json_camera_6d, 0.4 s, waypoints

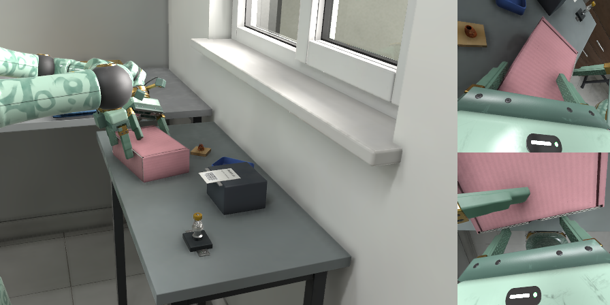R -294 -14 1378, 14 87 47, 54 33 -77, 100. L -215 -47 1446, 38 87 -32, -61 -3 -80, 100. Base. Camera 1345, 4 -92 -38
{"right": {"position": [-0.294, -0.014, 1.378], "rotation": [0.828, -0.365, 0.425, 0.542, 0.331, -0.772], "gripper": 0.100}, "left": {"position": [-0.215, -0.047, 1.446], "rotation": [0.700, -0.498, -0.512, -0.605, -0.033, -0.795], "gripper": 0.100}, "base": [0.000, 0.000, 0.000]}

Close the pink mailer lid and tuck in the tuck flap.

{"right": {"position": [-0.306, -0.021, 1.366], "rotation": [0.830, -0.367, 0.420, 0.539, 0.332, -0.775], "gripper": 0.100}, "left": {"position": [-0.214, -0.040, 1.449], "rotation": [0.702, -0.494, -0.513, -0.605, -0.034, -0.796], "gripper": 0.100}, "base": [0.000, 0.000, 0.000]}
